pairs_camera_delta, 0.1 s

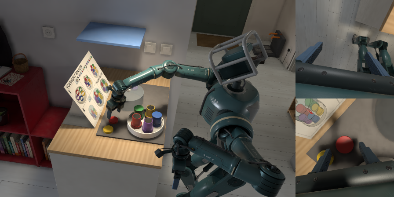R -195 86 1512, -23 70 68, 61 -44 66, 72. L 114 311 1076, -7 79 60, 13 -59 80, 110. Base. Camera 1065, 7 -79 -60

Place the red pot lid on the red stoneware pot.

R: position x=-4 y=+12 z=+9 rotation rx=+0.0 ry=-0.3 rz=+0.3 | L: position x=+0 y=+0 z=+0 | base forward=+0 left=+0 turn_left=+0.0
